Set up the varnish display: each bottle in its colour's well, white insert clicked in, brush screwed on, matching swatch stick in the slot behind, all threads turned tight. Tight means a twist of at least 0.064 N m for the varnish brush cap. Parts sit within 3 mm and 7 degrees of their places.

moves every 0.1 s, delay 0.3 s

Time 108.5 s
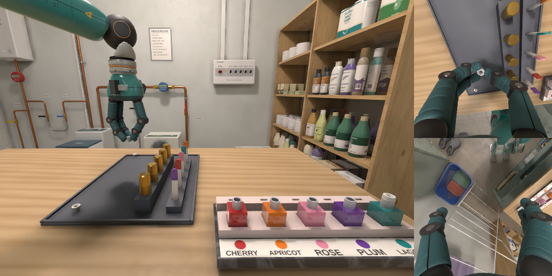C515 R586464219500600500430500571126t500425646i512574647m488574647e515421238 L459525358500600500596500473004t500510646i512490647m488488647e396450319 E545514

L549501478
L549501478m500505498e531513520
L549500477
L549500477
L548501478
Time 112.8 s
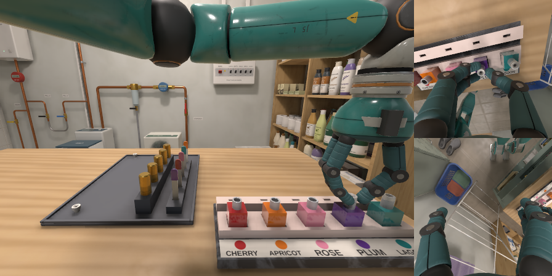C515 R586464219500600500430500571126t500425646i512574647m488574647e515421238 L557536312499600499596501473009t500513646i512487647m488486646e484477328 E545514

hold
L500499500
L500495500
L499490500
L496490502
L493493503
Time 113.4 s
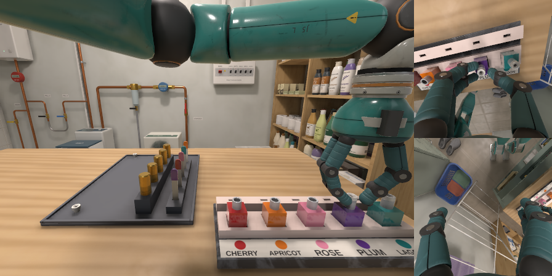C515 R586464219500600500430500571126t500425646i512574647m488574647e515421238 L557535312499600499596500473015t500517646i512484647m488485646e484476328 E545514

L495496502
L498499500
hold
Lt500494499i500505499m500504500
Li500506499
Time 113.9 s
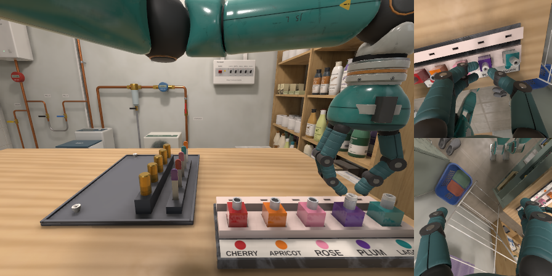C515 R586464219500600500430500571126t500425646i512574647m488574647e515421238 L555532313499600499596500473015t500517646i512484647m488485646e482475329 E545514

Lt500494500i500505500m500505500
Lt500495500i500504500m500505500
Lt500495500i500504500m500505500
Lt500495500i500505500m500505500
Li500505500m500505500
L500504500t500499500i500501500m500501500
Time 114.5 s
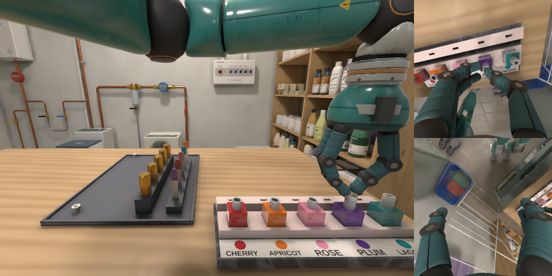C515 R586464219500600500430500571126t500425646i512574647m488574647e515421238 L555532313499600499596501473001t500509646i512491646m488491647e482475329 E545514

L501508500t500495498i500503499m500504499
L501510500t500491496i500505497m500506497
L501511500t500491496i500507497m500508497
L499511500m500507497
hold
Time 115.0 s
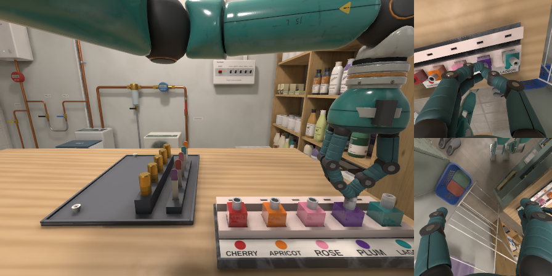C515 R586464219500600500430500572126t500425646i512574647m488574647e515421238 L556533313500600499596500473000t500503644i512494646m488495646e483475329 E545514

hold
L498503501t500495498
L498498501t500496499i500505498m500506498
L498497500t500500499i500501499m500502499
Lt500508501i500494500m500494500
Lt500514501i500490500m500489500
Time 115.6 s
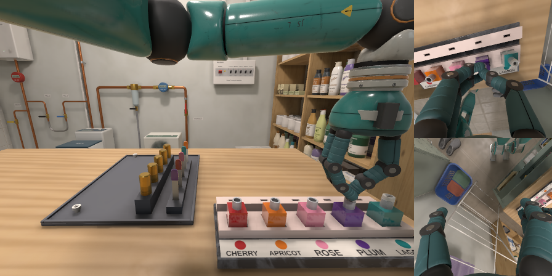C515 R586464219500600500430500571126t500425646i512574647m488574647e516421238 L556534313500600499596500473000t500502643i512495646m488495646e483476329 E545514

Lt500513502i500490501
hold
hold
hold
L500501500
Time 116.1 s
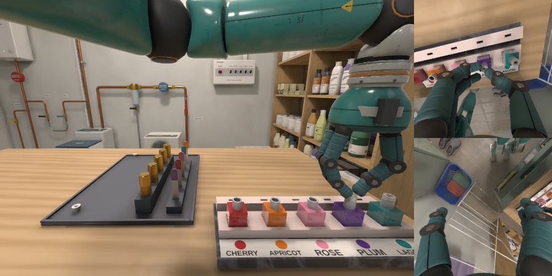C515 R586463219500600500430500572126t500425646i512574647m488574647e515421238 L556533312499600499596500473013t500516645i512486646m488486646e483475329 E545514

L503506500
L505510499t500495500i500504500m500504500
L503508499i500505500
Lt500495500m500504500
Lt500495500i500505500m500504500
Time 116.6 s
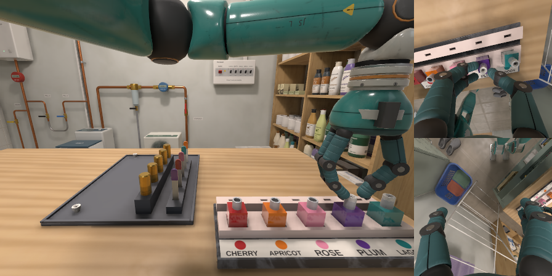C515 R586464219500600500430500572126t500425646i512574647m488574647e515421238 L557536312499600499596501473012t500515646i512486647m488486646e484476328 E545514

L500500500t500499500i500505500m500505500
Li500505500m500499500
Lt500500499i500506499
Lt500494498i500502499m500503499
Lt500491497i500504497m500506498
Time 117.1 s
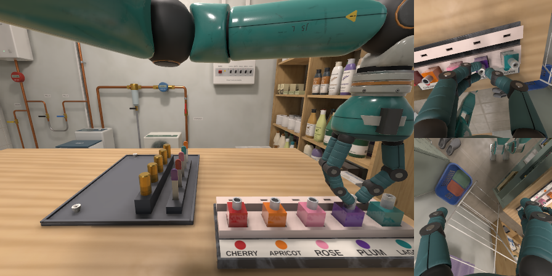C515 R586464219500600500430500571126t500425646i512574647m488574647e515421238 L557536312499600499596500473006t500513646i512491647m488489647e484477328 E545514

Lt500493498i500503498m500505499
L500499500t500494498i500505498
L500496500m500505498
L500492499
L500493499
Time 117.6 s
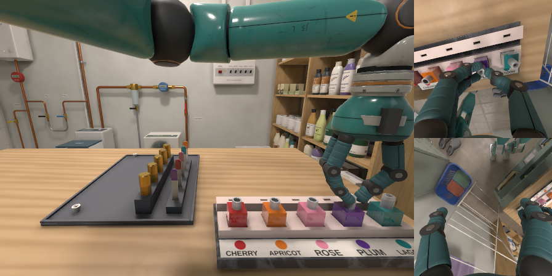C515 R586464219500600500430500571126t500425646i512574647m488574647e515421238 L557535312499600499596501473004t500511646i512491647m488489647e484477328 E545514

Lt500493497
hold
Li500506498m500505498
L500501500
L500505500m500506498
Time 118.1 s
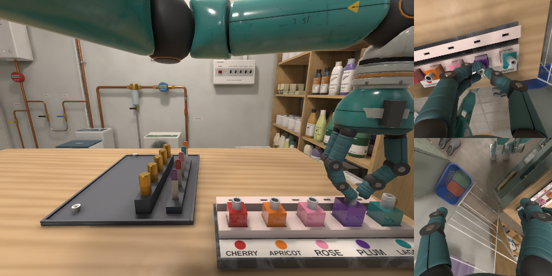C515 R586464219500600500430500571126t500425646i512574647m488574647e515421238 L557533312499600499596501473003t500511646i512491647m488489646e484475328 E545514

L500509501t500495498i500504498m500504499
Lt500498499i500501499m500501499
Lt500501500i500499500m500499500
L500500500t500502500i500498500m500498500
Lt500503500i500497500m500497500
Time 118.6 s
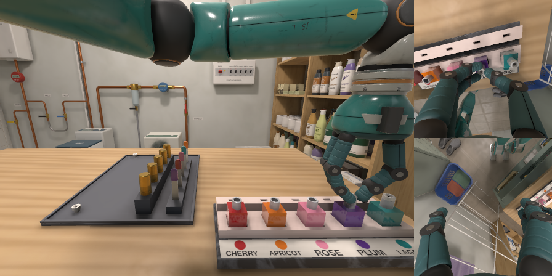C515 R586464219500600500430500571126t500425646i512574647m488574647e515421238 L557536312499600499596501473004t500511646i512491647m488489647e484477328 E545514

Lt500504500i500496500m500496500
Lt500506500i500491500m500492500
Li500493500m500495500
Li500496500m500498500
hold
hold
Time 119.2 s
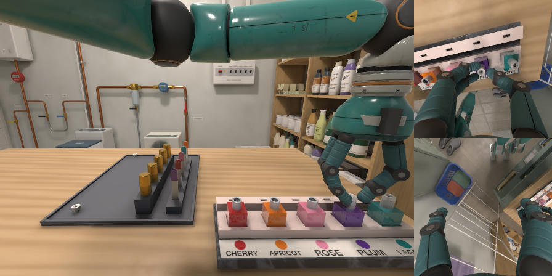C515 R586464219500600500430500571126t500425646i512574647m488574647e515421238 L557536312499600499596500473018t500518646i512483647m488482647e484477328 E545514

hold
L500492500
L500484500
L500476500
L500474500
L500476500
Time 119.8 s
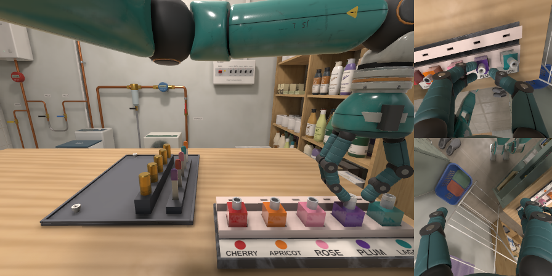C515 R586464219500600500430500571126t500425646i512574647m488574647e515421238 L557532312499600499596500473020t500519646i512482647m488482647e484475328 E545514

L500484500
L500492500
L500497500
hold
hold
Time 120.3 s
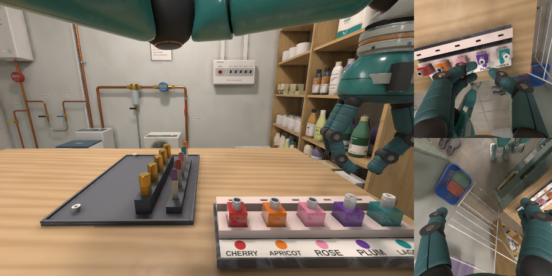C515 R586464219500600500430500571126t500425646i512574647m488574647e515421238 L557522312499600499596501473020t500519646i512482647m488482647e484470328 E545514

B499501500
B496505500
L500500500 B489511499
B481519498
B474526497
B471530497
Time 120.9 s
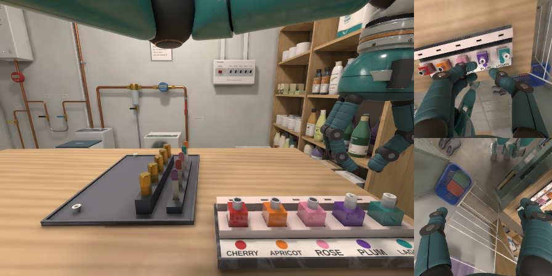C515 R585464219500600500430500572126t500425646i512574647m488574647e513421238 L556522312499600499596501473020t500519646i512482647m488482647e482470328 E545514

B470531497
B472529497
B476525497
B482519498
B490511499
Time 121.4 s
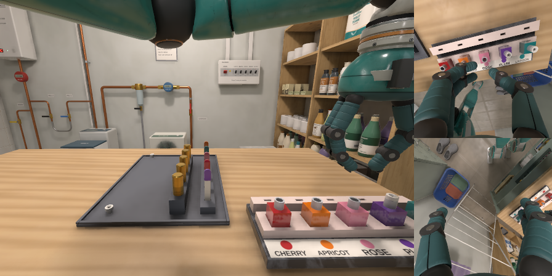C515 R576469215500600500430500572126t500425646i512574647m488574647e505426234 L547527308499600499596500472020t500519646i512482647m488482647e475475324 E545514

hold
hold
hold
hold
hold
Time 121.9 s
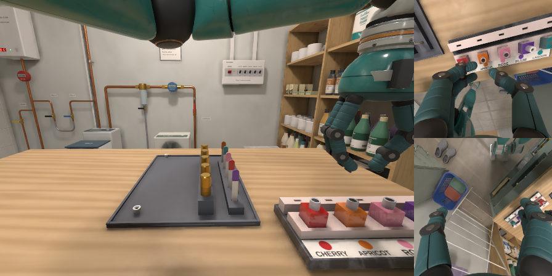C514 R588461214500600500430500572126t500425646i512574647m488574647e517419233 L560520307499600499596500473020t500519646i512482647m488482647e487467323 E545514

hold
hold
hold
hold
hold
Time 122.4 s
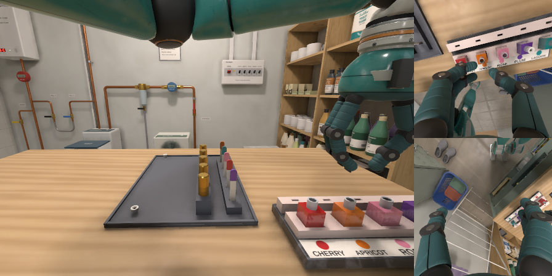C514 R587461214500600500430500572126t500425646i512574647m488574647e516418233 L559520307499600499596501473020t500519646i512482647m488482647e486467323 E545514

L494492501t500501500i500499500m500498500
L486486503
L470487508
L456494511
L448497512
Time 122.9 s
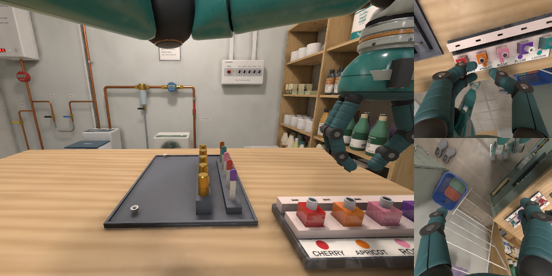C514 R587461214500600500430500572126t500425646i512574647m488574647e516418233 L556517308499600500596500473021t500520646i512481647m488481647e483466324 E545514

L447497512500499500500
L447498511
L447498511
L447499510
L446499509499500500500
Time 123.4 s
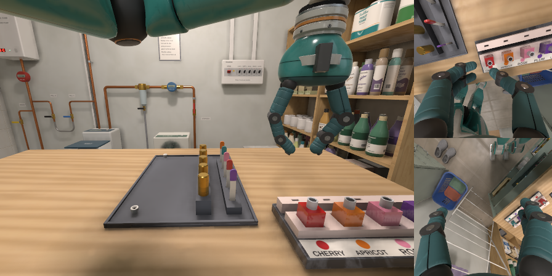C514 R587461214500600500430500572126t500425646i512574647m488574647e516418233 L530515314500600500596500473022t500520646i512481647m488480647e457464333 E545514

L446500507
L446501506
L446502505500499501500
L447503504
L450507504
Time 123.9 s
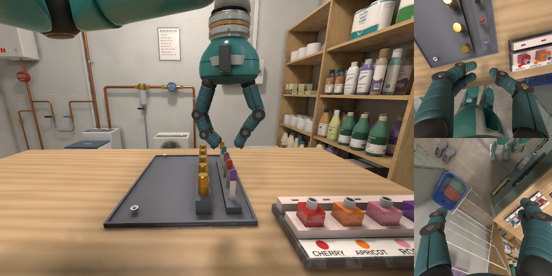C514 R587461214500600500430500572126t500425646i512574647m488574647e516418233 L501514319501600500596499474022t500520646i512481647m488480647e426459331 E545514

L454512504
L461517503
L469522502
L477525502
L484526502
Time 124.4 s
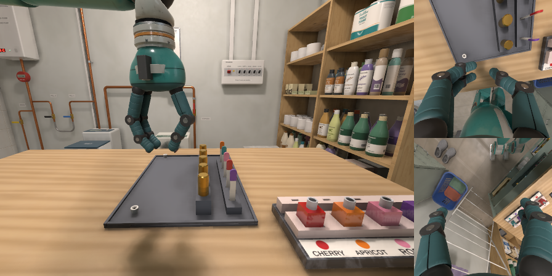C514 R587461214500600500430500572126t500425646i512574647m488574647e516418233 L477519321500600499597499475022t500520646i512481647m488480647e401450318 E545514

L489525501
L493524500
L496522500
L499520500
L499519501
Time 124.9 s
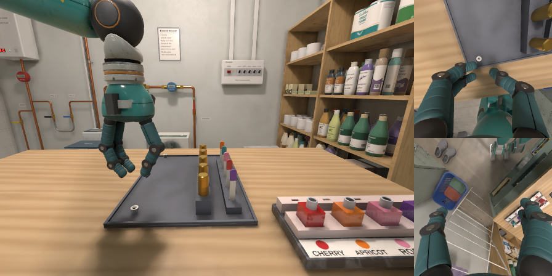C514 R587461214500600500430500572126t500425646i512574647m488574647e516418233 L467532322500600499597499475022t500520646i512481647m488480647e397449315 E545514

L500516501
L500509500
hold
hold
L500500500
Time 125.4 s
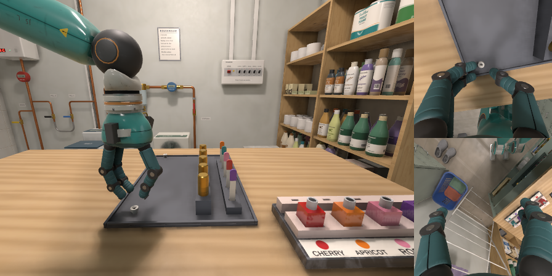C514 R587461214500600500430500572126t500425646i512574647m488574647e516418233 L467542322500600499597499475022t500520646i512481647m488480647e398453317 E545514

L500502500
L499509499501500500500
L499516499
L499517499
L500514500
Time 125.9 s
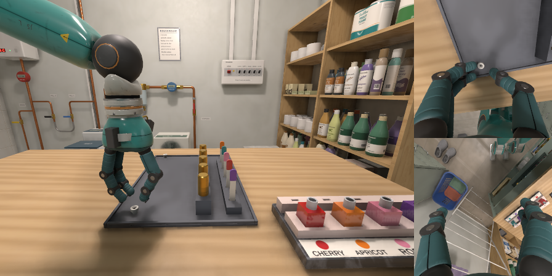C514 R587461214500600500430500572126t500425646i512574647m488574647e516418233 L466544322500600500597500475022t500520646i512481647m488480647e398453317 E545514

L500508500
hold
hold
Lt500494500i500505500m500504500
Li500506500m500505500
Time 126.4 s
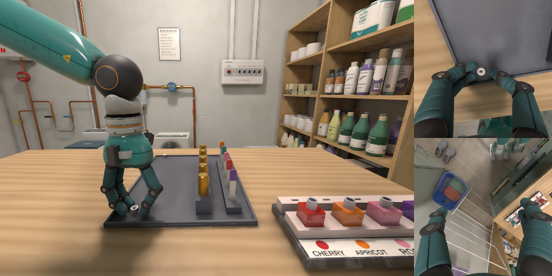C514 R587461214500600500430500572126t500425646i512574647m488574647e516418233 L466549322500600500597500475022t500520646i512481647m488480647e399457319 E545514

Lt500494500m500505500
Lt500494500i500506500m500505500
Lt500494500i500506500m500505500
Lt500494500i500506500m500505500
Lt500499499i500501499m500505500
Lt500497499i500503499m500501500
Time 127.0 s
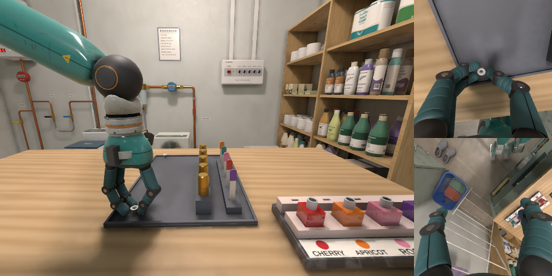C514 R587461214500600500430500572126t500425646i512574647m488574647e516418233 L466549322500600500597500475007t500512646i512488647m488487647e399456319 E545514

Lt500494497i500506497m500503498
Lt500493497i500506498
Lt500494498m500502499
L500494500
L500488500
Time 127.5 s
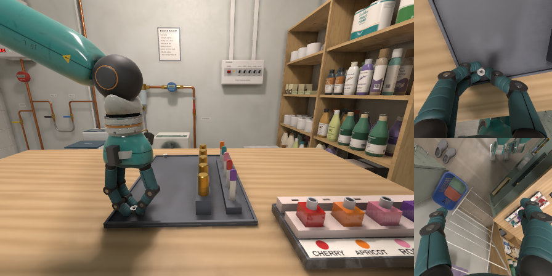C514 R587461214500600500430500572126t500425646i512574647m488574647e516418233 L466549322500600500597500475005t500511646i512489647m488489647e399456319 E545514

L500482500m500503499
L500480500
L500481500
L500484500
L501490500
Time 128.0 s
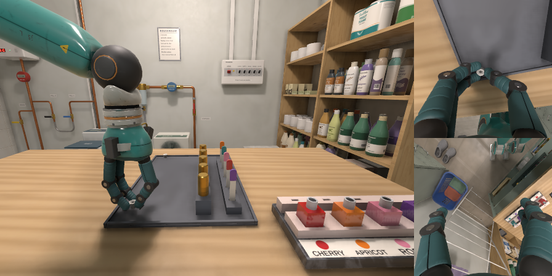C514 R587461214500600500430500572126t500425646i512574647m488574647e516418233 L466544322501600500597500475004t500510646i512489647m488488647e398453317 E545514

hold
hold
hold
L500489500
L502478500
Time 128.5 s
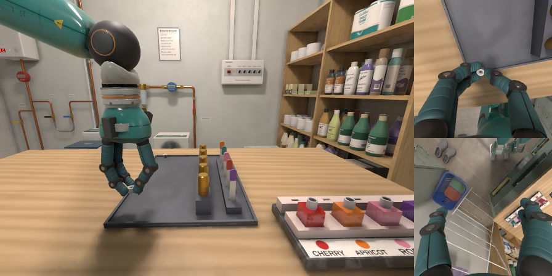C514 R587461214500600500430500572126t500425646i512574647m488574647e516418233 L466538322500600500597500475004t500510646i512489647m488488647e397451316 E545514

L510470499
L520469497
L533476496e523512520
L544486495e536520529
L551494495m500504498e547524532
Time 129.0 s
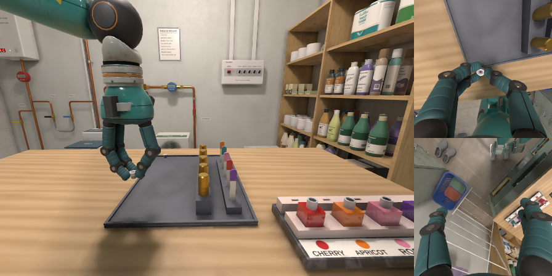C514 R587461214500600500430500572126t500425646i512574647m488574647e516418233 L472525321500600500597500475004t500510646i512489647m488488647e398449316 E545514

L552498494
L553501493
L553500493m500503499
L553500493
L553500493500500500500
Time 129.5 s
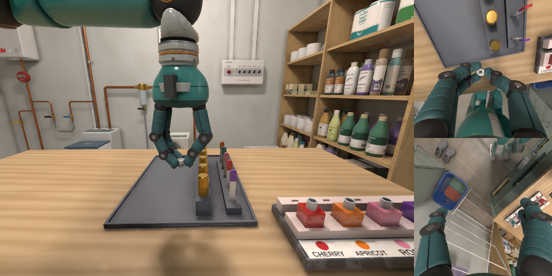C514 R587461214500600500430500572126t500425646i512574647m488574647e516419233 L499523317500600500597500474004t500510646i512489647m488489646e423461330 E545514

L553501493
L552501494
L552500494
L552500493
L553500493500500499500
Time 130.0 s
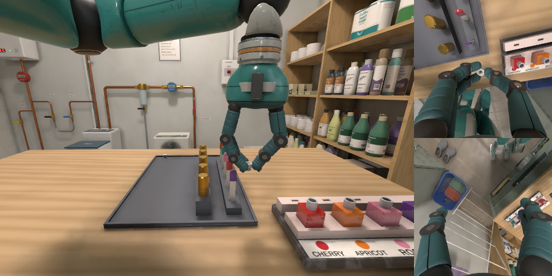C514 R587461214500600500430500572126t500425646i512574647m488574647e516419233 L527523314499600500597501474004t500510646i512489647m488489646e453469334 E545514

L553500494t500494498
L552500494m500504499
L552500494
L551501494
L546502495500500500500
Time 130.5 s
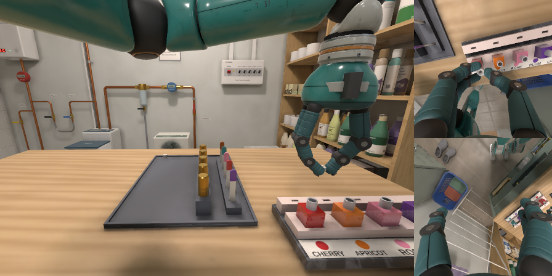C514 R587461214500600500430500572126t500425646i512574647m488574647e516419233 L556523310499600499597501474004t500510646i512489647m488489646e480470326 E545514

L531507496
L516512498
L505510501t500495498
Lt500496498m500503499
hold
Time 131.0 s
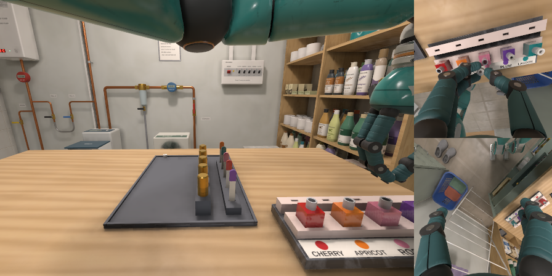C515 R584466214500600500430500572126t500425646i512574647m488574647e513423233 L570530307499600499597501475004t500510646i512489647m488489647e495476313 E545514

Li500505499
L500501500t500495498i500504499
L502507500500500499500
L503512499
L502510499
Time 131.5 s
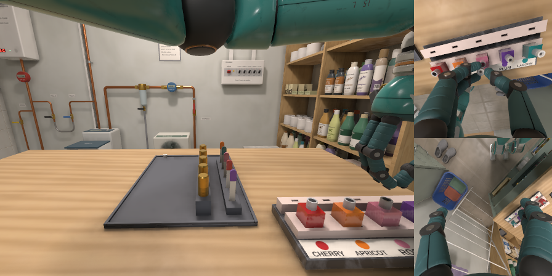C514 R587461214500600500430500572126t500425646i512574647m488574647e516419233 L573527307499600499597501474004t500510646i512489648m488489647e498472314 E545514

L501503500501499500500
L500500500
hold
L500501500
L500504500499501500500
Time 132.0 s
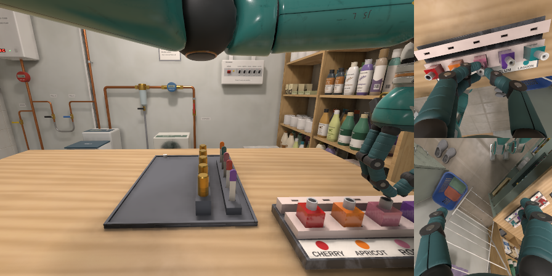C514 R587461214500600500430500572126t500425646i512574647m488574647e516419233 L574530307500600500597500475004t500510646i512489648m488489647e499473313 E545514

L500508499
L500509499
L500508500
hold
hold
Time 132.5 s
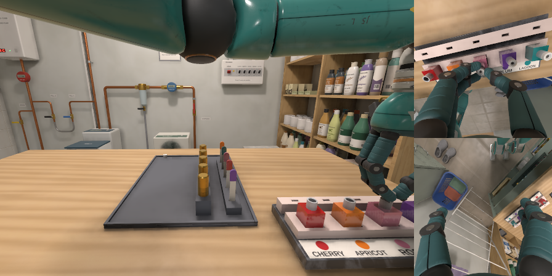C514 R587461214500600500430500572126t500425646i512574647m488574647e516419233 L574533307500600499597500474004t500510646i512489648m488489647e499475313 E545514

hold
Lt500497499m500502499
Lt500499500i500501500m500501500
Lt500501500i500499500m500499500
L500501500t500502500i500498500m500498500
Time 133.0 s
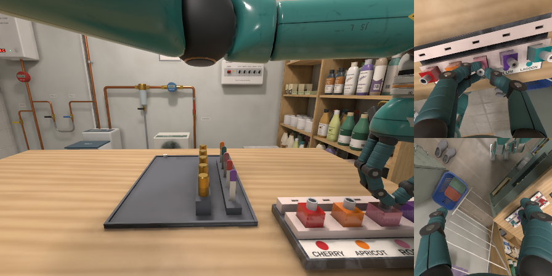C514 R587461214500600500430500572126t500425646i512574647m488574647e516419233 L574534307500600499597500474004t500510646i512489648m488489647e499475313 E545514

Lt500503500i500496500m500496500
Lt500504500i500495500m500495500
Lt500505499i500495499m500494500
Li500498499m500498500
Lt500502499i500500499m500501500
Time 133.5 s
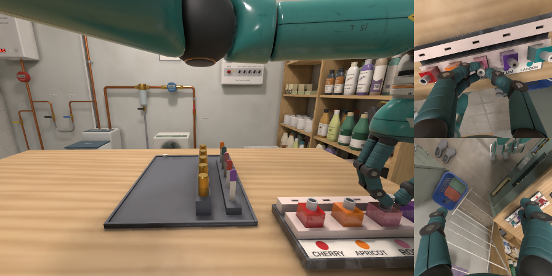C514 R587461214500600500430500572126t500425646i512574647m488574647e516419233 L574534307500600499597500474012t500514646i512485648m488485647e499476313 E545514

Lm500502500
L500499500i500501500
L500494500
L499490500
L495490501
L492493502
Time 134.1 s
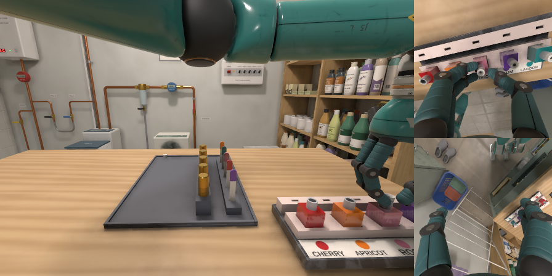C514 R587461214500600500430500572126t500425646i512574647m488574647e516419233 L574534307500600499597500474016t500517645i512484647m488484647e499475313 E545514

L494496502
hold
hold
Lt500496500i500504500m500504500
Lt500495500i500505500m500505500
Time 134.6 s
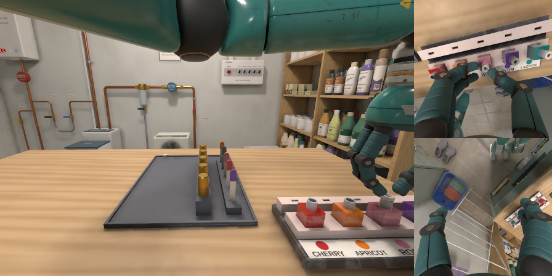C514 R587461214500600500430500572126t500425646i512574647m488574647e516419233 L571530308500600499597500474015t500517645i512484647m488485647e496473315 E545514

Li500505500m500505500
Lt500495500i500505500m500505500
Lt500495500i500505500m500505500
Li500505500m500505500
L500501500t500495500i500505500m500505500
L501504500t500498499i500502499m500502499
